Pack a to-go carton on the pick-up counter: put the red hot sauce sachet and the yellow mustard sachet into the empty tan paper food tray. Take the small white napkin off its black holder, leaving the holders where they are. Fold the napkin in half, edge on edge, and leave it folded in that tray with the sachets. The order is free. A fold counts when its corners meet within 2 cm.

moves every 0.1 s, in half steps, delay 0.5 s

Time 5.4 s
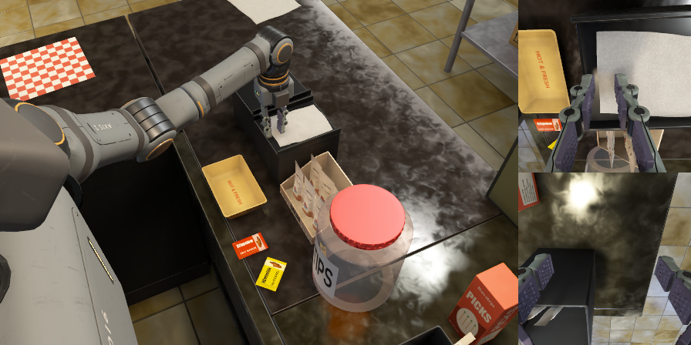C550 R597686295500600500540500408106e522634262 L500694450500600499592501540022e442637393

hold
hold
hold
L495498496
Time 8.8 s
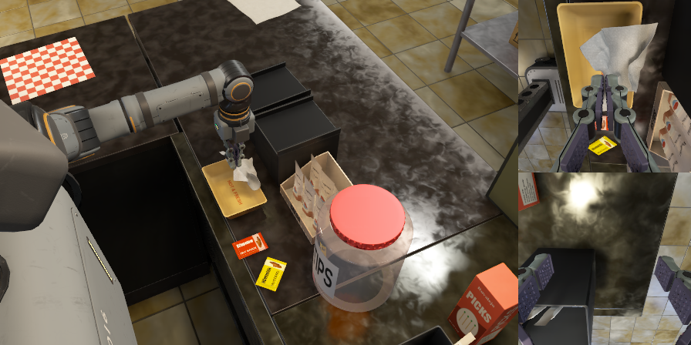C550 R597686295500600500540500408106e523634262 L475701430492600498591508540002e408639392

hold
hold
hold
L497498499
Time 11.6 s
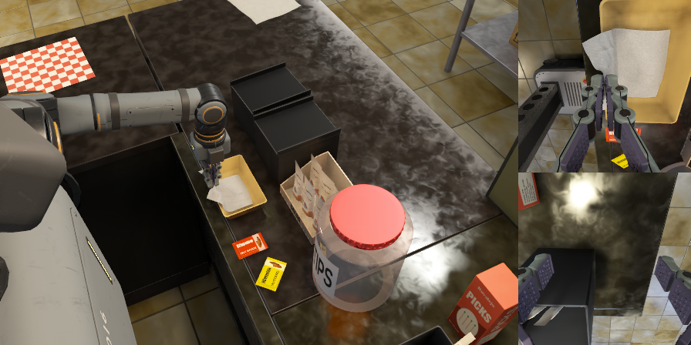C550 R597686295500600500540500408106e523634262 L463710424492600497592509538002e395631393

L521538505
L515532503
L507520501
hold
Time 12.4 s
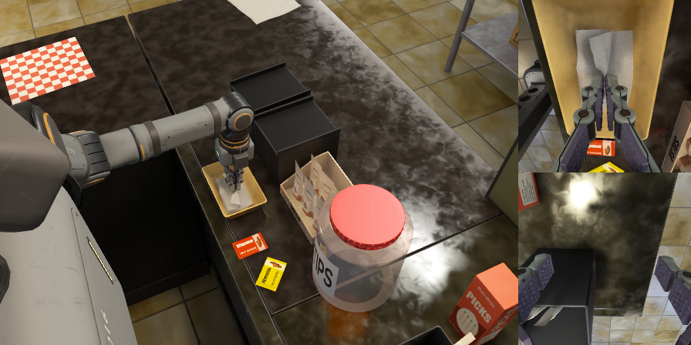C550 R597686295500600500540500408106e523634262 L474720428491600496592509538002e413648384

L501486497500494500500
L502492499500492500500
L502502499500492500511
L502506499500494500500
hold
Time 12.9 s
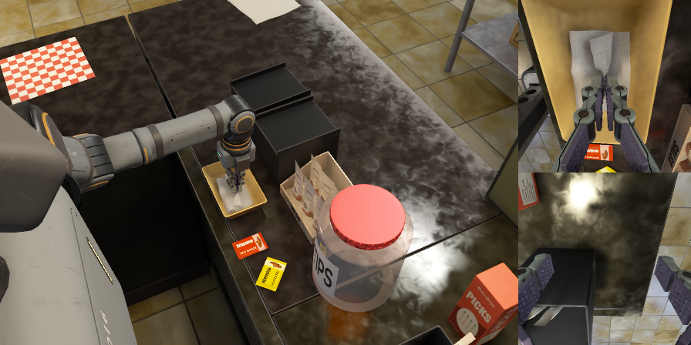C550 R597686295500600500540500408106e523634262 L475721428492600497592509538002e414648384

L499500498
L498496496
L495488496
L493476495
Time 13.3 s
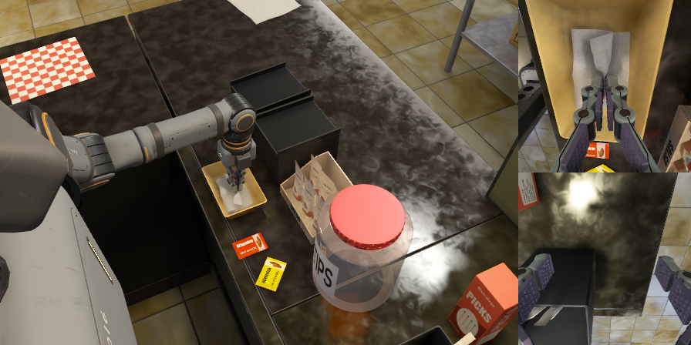C550 R597686295500600500540500408106e523634262 L475721428492600496590509542004e414648384

L488460495
L485448492
L485448492
L487458493
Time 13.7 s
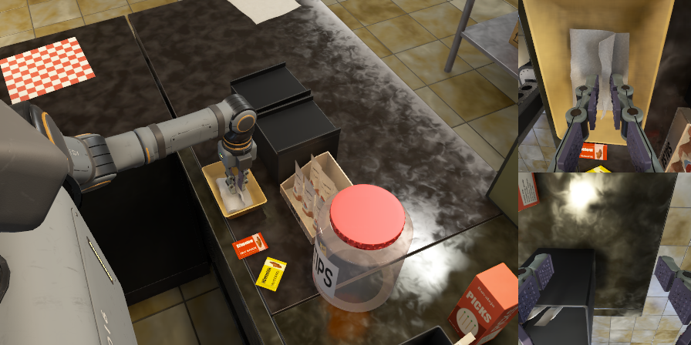C550 R597686295500600500540500408106e523634262 L476721428492600496590509543013e415648384

L493474495
hold
hold
hold
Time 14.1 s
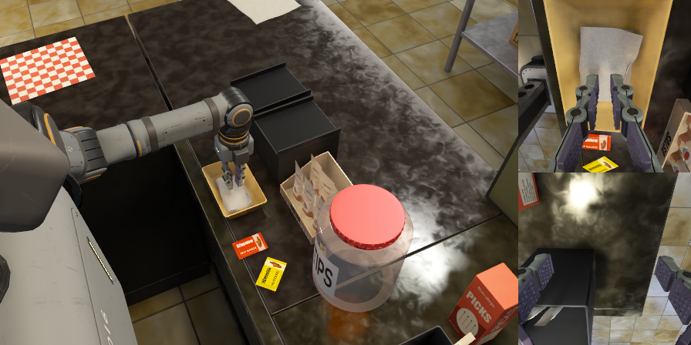C550 R597686295500600500540500408106e523634262 L474715427492600496590509543013e411646386

hold
L503494485500504500500
L510492470500510500500
L525488443502520499500
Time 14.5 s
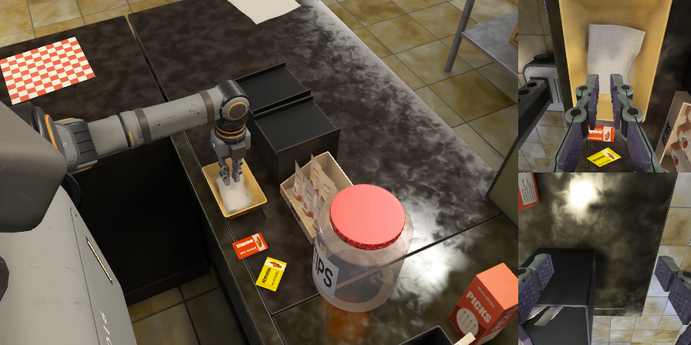C550 R597686295500600500540500408106e523634262 L473711427492600496590509543013e407643388

L536484416501528497507
L546480396501534497500
L547476386498538496526
L548476379498542496500
L547476377498542496531
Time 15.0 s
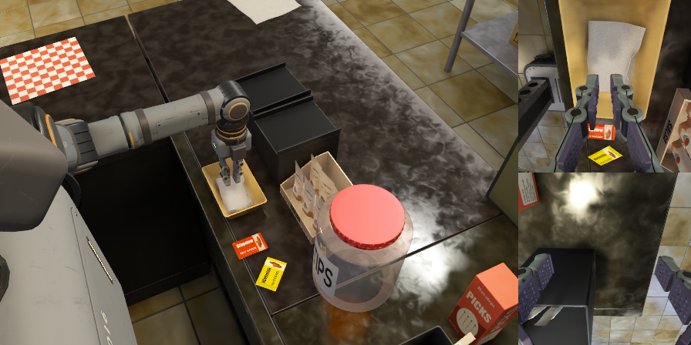C550 R597686295500600500540500408106e523634262 L474710424492600496591509540013e407644387

L545476376499542494500
L543478377499542494513
L541486378498544492500
L537500384499544494500
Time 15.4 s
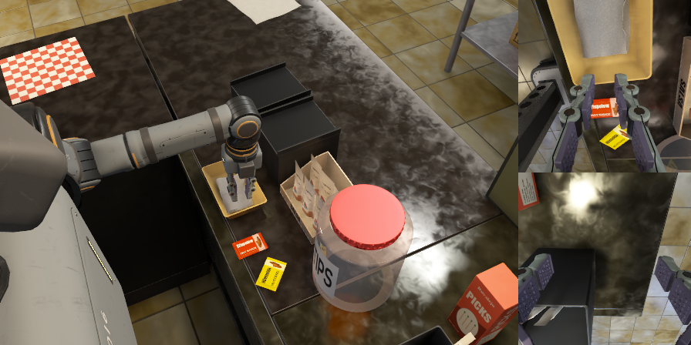C550 R597686295500600500540500408106e523634262 L482707408493600498598507521032e410652378

L530526404499544494500
L522548428500542496500
L512556458501534497500
L505546479501524497500
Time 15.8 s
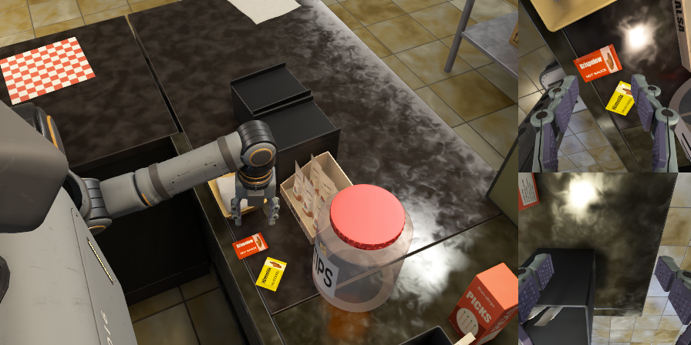C550 R597686295500600500540500408106e523634262 L489704390495600500600505499060e415660364

L499528494
hold
L497504499
hold
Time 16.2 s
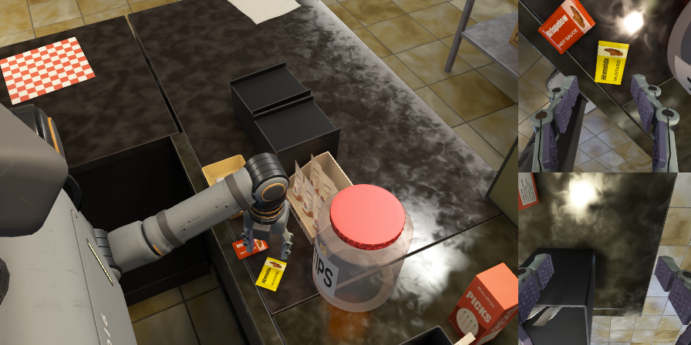C550 R597686295500600500540500408106e523634262 L495708371499600500596501471060e421665339

hold
hold
hold
hold
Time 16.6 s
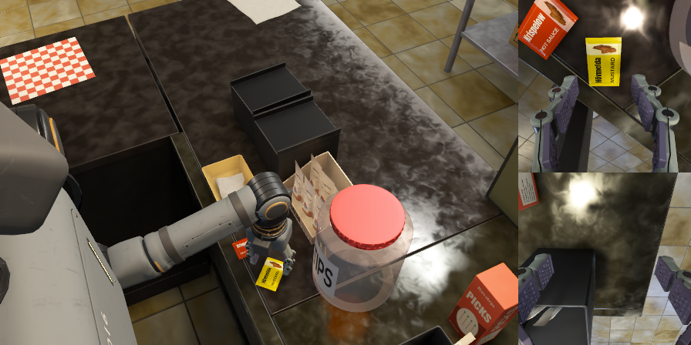C550 R597686295500600500540500408106e523634262 L495713370500600500593500463060e421665338

L499498503
hold
hold
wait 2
L497514499500502500500
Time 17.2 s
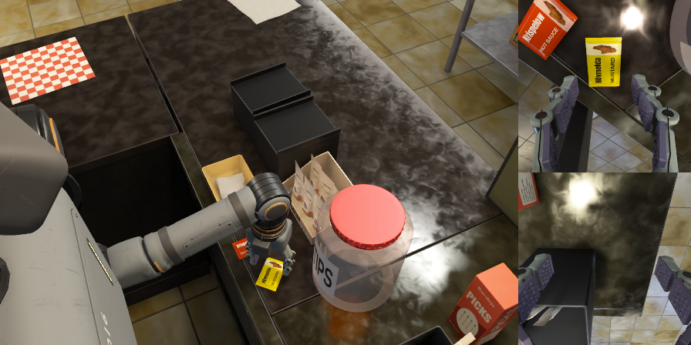C550 R597686295500600500540500408106e523634262 L495714370500600500593500463060e421665338

L496530502
L496544502
L497548504500502500500
L498542501
L498534501
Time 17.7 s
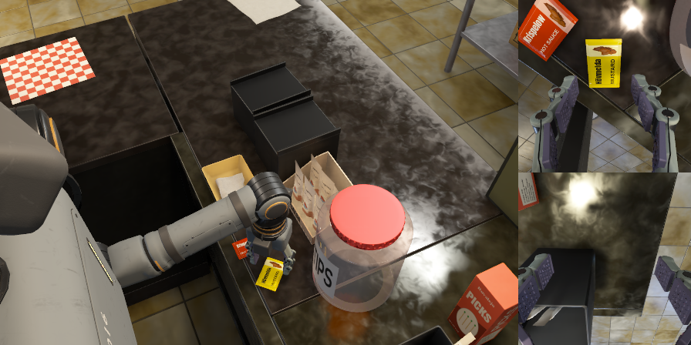C550 R597686295500600500540500408106e523634262 L496714370500600500593500463060e421665338

L497520499
hold
hold
L499498498500500500474
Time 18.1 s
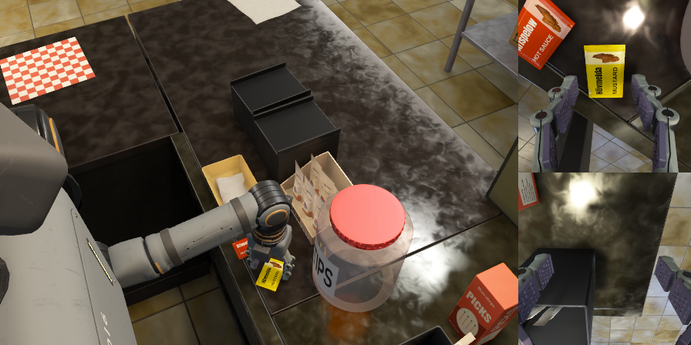C550 R597686295500600500540500408106e523634262 L495721371499600500593501462060e421665338

hold
hold
hold
hold
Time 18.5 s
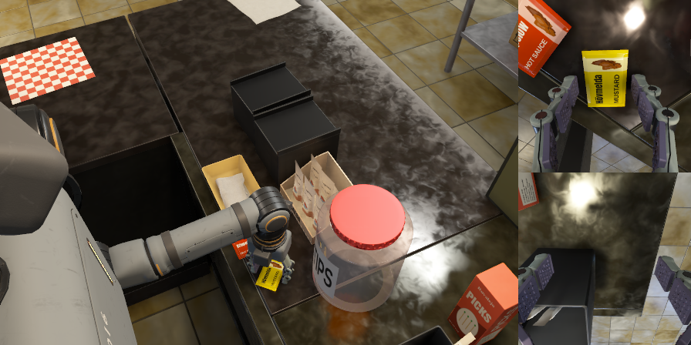C550 R597686295500600500540500408106e523634262 L495725371500600500592501462060e420665338

hold
L498498501
L498490501
L498478501
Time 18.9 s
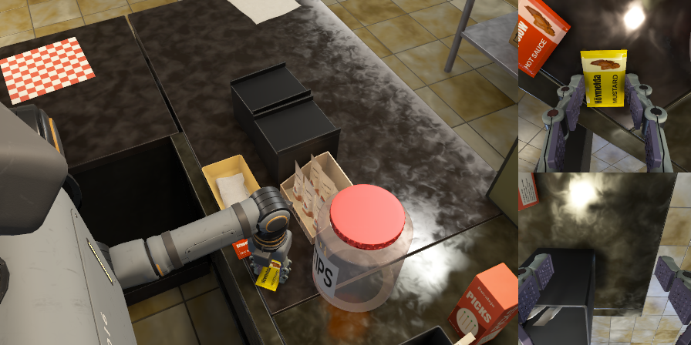C550 R597686295500600500540500408106e523634262 L495725371499600500592501462035e421665338

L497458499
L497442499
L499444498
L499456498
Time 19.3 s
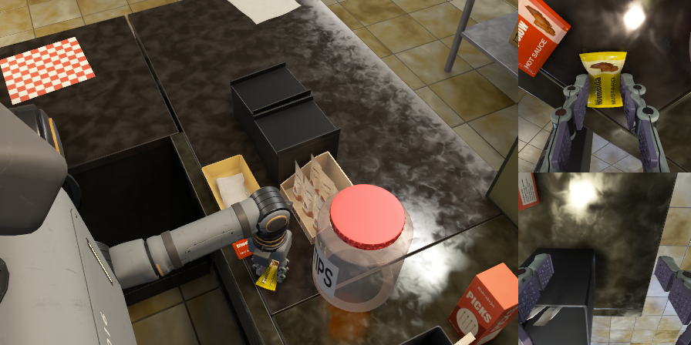C550 R597686295500600500540500408106e523634262 L495724371499600500592501462034e421665338

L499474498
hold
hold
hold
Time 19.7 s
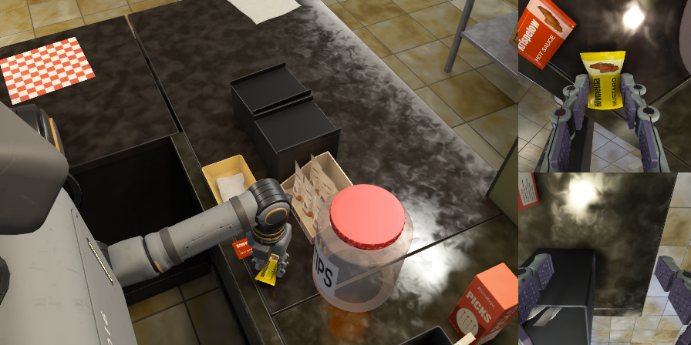C550 R597686295500600500540500408106e523634262 L495716371500600500592500462036e420665339

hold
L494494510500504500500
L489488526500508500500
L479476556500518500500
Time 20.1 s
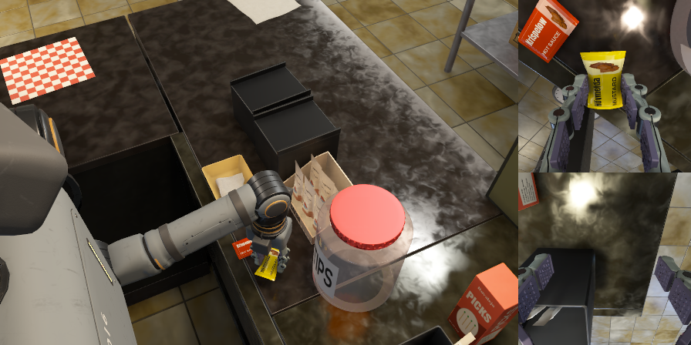C550 R597686295500600500540500408106e523634262 L495713371499600500592501462037e421665339

L472468582499526503500
L464458601499532503500
L459454613499536503500
L456450617499538503500
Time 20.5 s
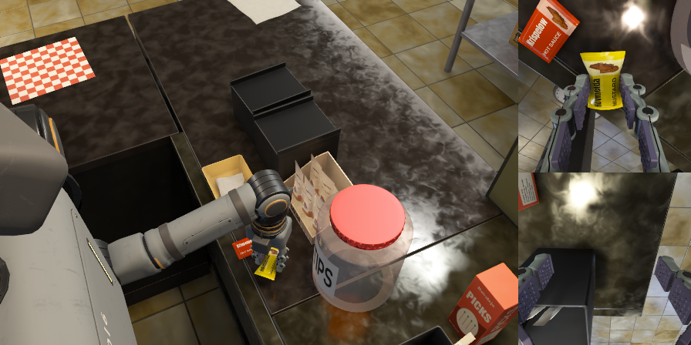C550 R597686295500600500540500408106e523634262 L495713372499600500592501461034e421665339

L456450617500538504500
L455452615500536504500
L455458618499536503500
L450468618500534500500
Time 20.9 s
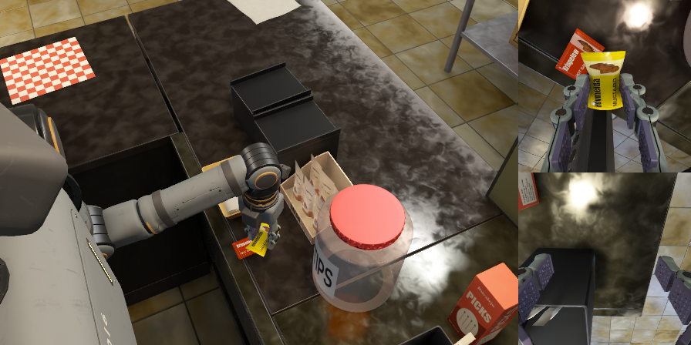C550 R597686295500600500540500408106e523634262 L490707388498600500584502445034e414661362

L446482615500534500500
L448516605501528497500
L452550590500520496500
L463584568501512493500
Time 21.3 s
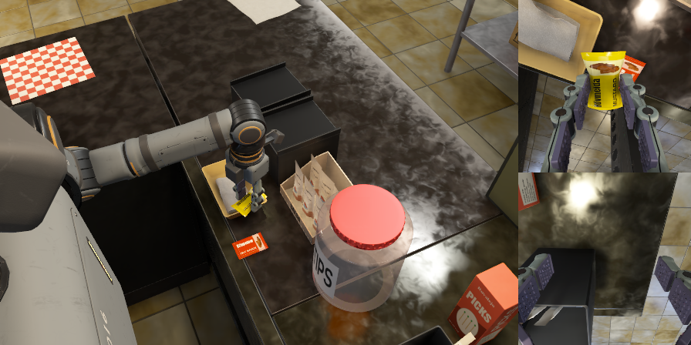C550 R597686295500600500540500408106e523634262 L483700405496600500572503430034e408651379

L474600545
L483596524
L490580512501498497500
L495556503
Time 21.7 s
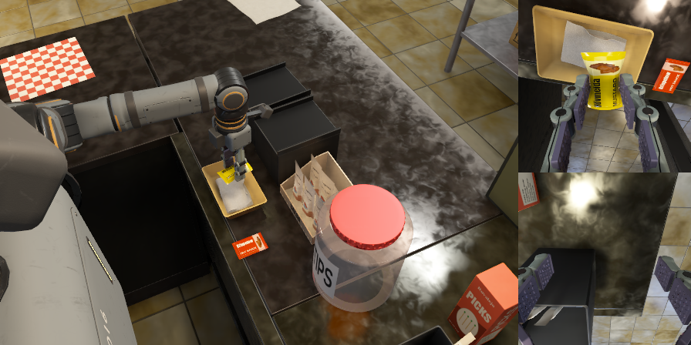C550 R597686295500600500540500408106e523634262 L474701427497600500556501417034e401634394

L497538499502498499519
hold
L498508496
hold
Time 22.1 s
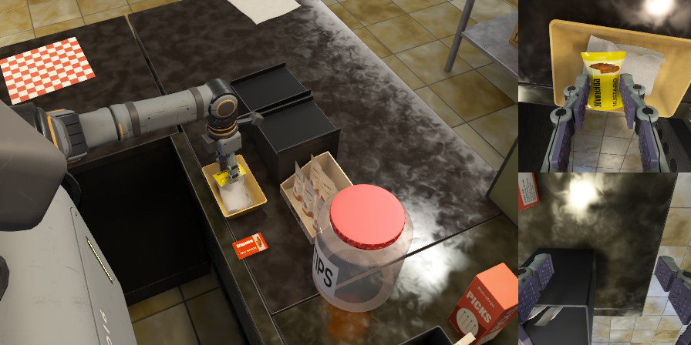C550 R597686295500600500540500408106e523634262 L470716434499600499554500416034e405641389

hold
hold
hold
hold
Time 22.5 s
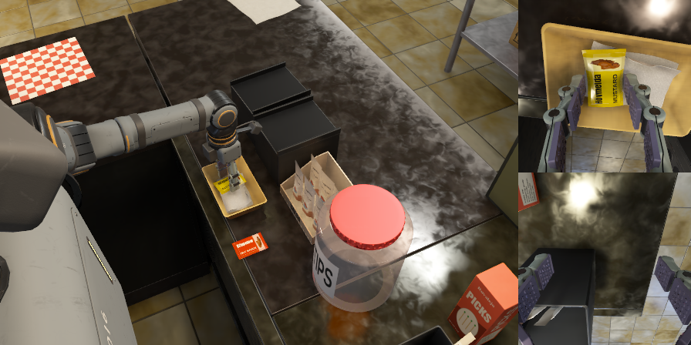C550 R597686295500600500540500408106e523634262 L470722434500600500555500416053e406643387

L498496496
hold
hold
hold
L498482496
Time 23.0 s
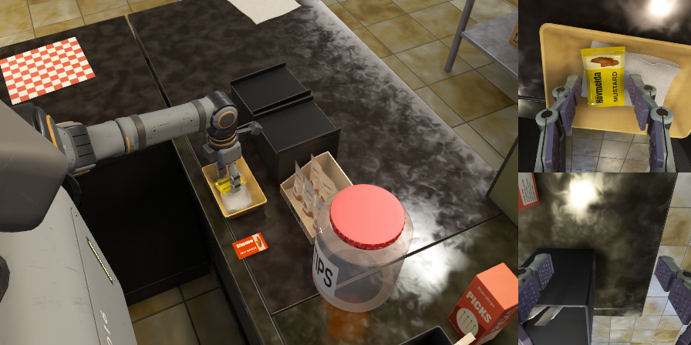C550 R597686295500600500540500408106e523634262 L470722434500600500555500416053e406644387

L501466493500502500500
L509440473501506502500
L517424451502508504500
L526424419500510504500
L532436396499510503505
L536452378498510501500
L537462371498510501507
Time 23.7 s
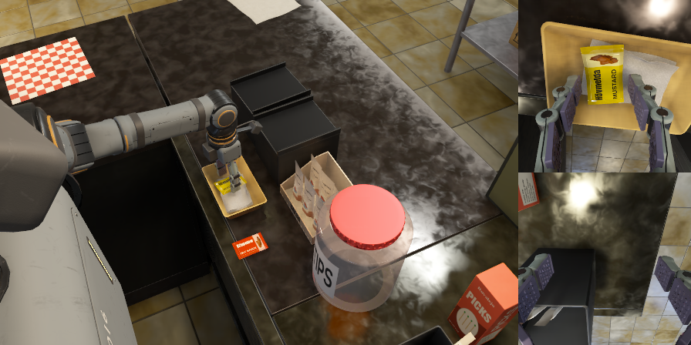C550 R597686295500600500540500408106e523634262 L470720434500600500555500416053e405642388

L535474366497510499500
L531488367496510497500
L525516382498508496500
L520542402498508496500
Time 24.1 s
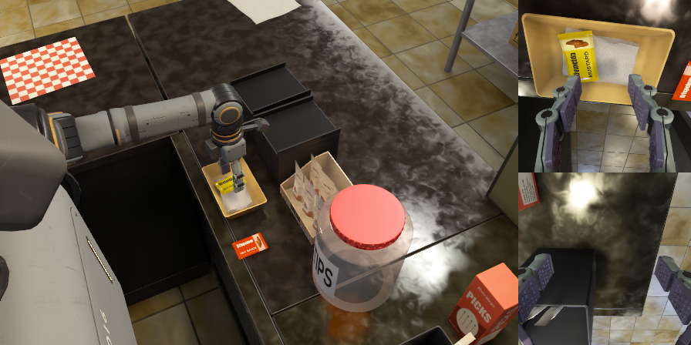C550 R597686295500600500540500408106e523634262 L475707420498600501550502413053e401641388

L513554437498506496500
L505550466499506498500
L501532488
hold
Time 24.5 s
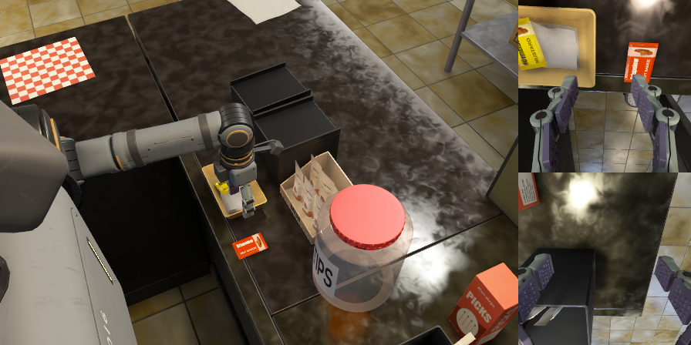C550 R597686295500600500540500408106e523634262 L480704401498600501545501411060e402648380

hold
hold
hold
L496512502
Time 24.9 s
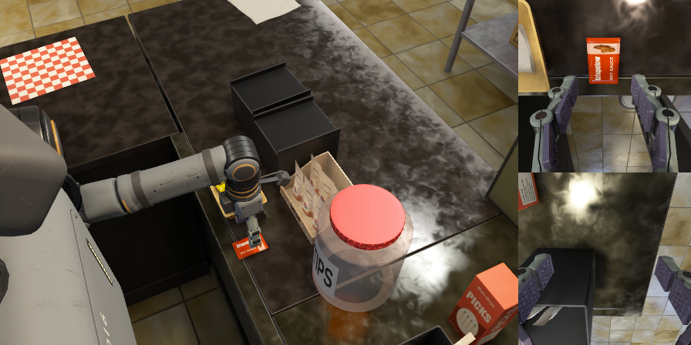C550 R597686295500600500540500408106e523634262 L483711388500600500541500409060e405658365

L497528504
L496544505
L497550504
L496544502
L498534501502500499500
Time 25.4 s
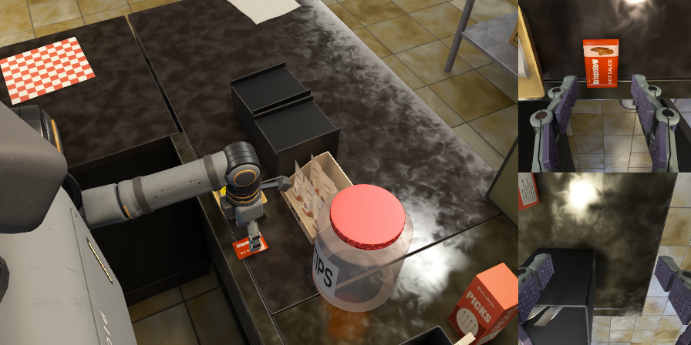C550 R597686295500600500540500408106e523634262 L483713388500600500541500409060e406659363

L499520498
L499508498
hold
L497498499500500500474
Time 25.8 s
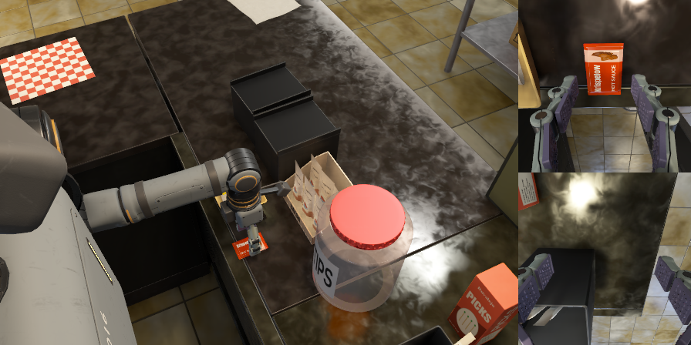C550 R597686295500600500540500408106e523634262 L483721389500600500541500409060e407660361

hold
hold
hold
hold
